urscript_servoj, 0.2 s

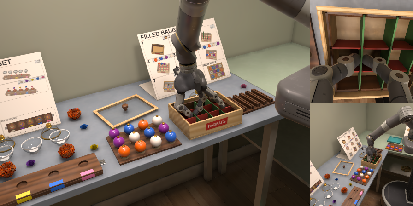R joints -63 56 -52 118 49 50 62, 489 131 858, -3 -8 -100, -25 -96 8, 1, tips 0 -13 176, 30 111 168, 0 11 179, -30 111 167. Torso joints 823. Base. Camera -213 811 1455, 70 -51 -49, -62 -78 -7
servoj([-1.0950, 0.9706, -0.9024, 2.0656, 0.8507, 0.8723, 1.0881])
rq_move(253)
set_thumb([0.000, -0.013, 0.176])
set_index([0.030, 0.111, 0.168])
set_middle([0.000, 0.011, 0.179])
set_ring([-0.030, 0.111, 0.167])
set_torso([0.823])
set_base([0.000, 0.000, 0.0000])

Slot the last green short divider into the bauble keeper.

rq_move(242)
set_thumb([0.000, -0.017, 0.176])
set_index([0.030, 0.112, 0.167])
set_middle([0.000, 0.015, 0.179])
set_ring([-0.030, 0.111, 0.168])
set_base([0.000, 0.000, 0.0001])
